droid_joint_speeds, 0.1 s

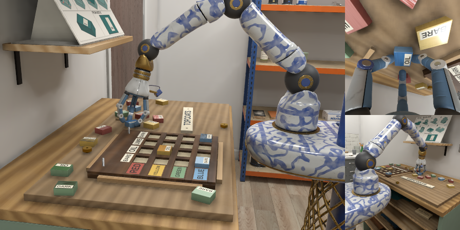R joints -2 39 0 87 18 42 -113, 637 75 43, 21 21 -95, -26 95 16, 38, tips 0 -27 146, 24 15 146, -22 13 146. Torso joints 544. Base. Camera 334 1241 418, 12 -95 -28, -99 -14 3

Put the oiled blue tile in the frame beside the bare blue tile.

[0.00, 0.00, 0.00, 0.00, 0.00, 0.00, 0.00, 0.84, 0.000, 0.000, 0.000, 0.000, 0.000, 0.000, 0.000, 0.000, 0.000, 0.000, 0.000, 0.000, 0.00]
